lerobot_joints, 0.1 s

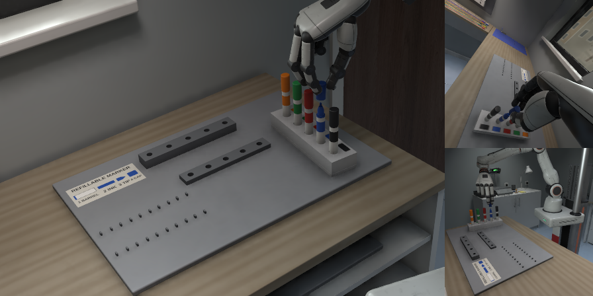R joints 9 20 91 -110 -92 100, 600 64 198, 1 7 -100, 9 99 7, 12, tips 22 48 177, 34 80 178, 9 82 178, -14 58 89, -30 57 81. Torso joints 510. Base. Camera -476 557 858, 80 -20 -56, -30 -95 -9
{"j1.pos": 9.3, "j2.pos": 19.6, "j3.pos": 91.5, "j4.pos": -110.3, "j5.pos": -91.7, "j6.pos": 99.8, "grip.pos": 9, "thumb_x.pos": 21.7, "thumb_y.pos": 47.9, "thumb_z.pos": 176.7, "index_x.pos": 33.7, "index_y.pos": 80.4, "index_z.pos": 178.0, "middle_x.pos": 8.6, "middle_y.pos": 81.9, "middle_z.pos": 178.0, "ring_x.pos": -13.8, "ring_y.pos": 57.9, "ring_z.pos": 88.9, "little_x.pos": -30.4, "little_y.pos": 56.7, "little_z.pos": 80.6, "t1.pos": 509.5, "forward.pos": 0.0, "left.pos": 0.0, "turn_left.pos": 0.0}

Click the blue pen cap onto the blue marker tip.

{"j1.pos": 8.1, "j2.pos": 19.5, "j3.pos": 91.9, "j4.pos": -113.0, "j5.pos": -89.5, "j6.pos": 99.9, "grip.pos": 0, "thumb_x.pos": 22.6, "thumb_y.pos": 51.3, "thumb_z.pos": 175.8, "index_x.pos": 33.1, "index_y.pos": 78.1, "index_z.pos": 177.3, "middle_x.pos": 8.6, "middle_y.pos": 81.7, "middle_z.pos": 177.1, "ring_x.pos": -13.9, "ring_y.pos": 58.0, "ring_z.pos": 88.6, "little_x.pos": -29.8, "little_y.pos": 56.2, "little_z.pos": 81.0, "t1.pos": 509.5, "forward.pos": -0.1, "left.pos": -0.1, "turn_left.pos": 0.0}
